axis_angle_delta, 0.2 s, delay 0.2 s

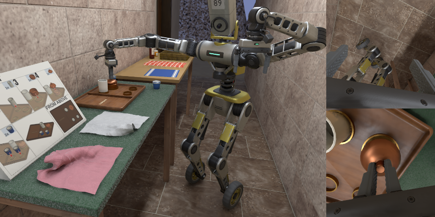R 491 -543 89, 1 -1 -100, -27 -96 0, 15. L 350 350 273, 0 0 -100, 71 -71 0, 110. Base. Camera 1247 798 480, -63 -68 -38, -74 67 1

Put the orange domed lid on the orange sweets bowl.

right position: 0.0 0.0 -1.0; gripper: 0.7
base: 0.0 0.0 0.0
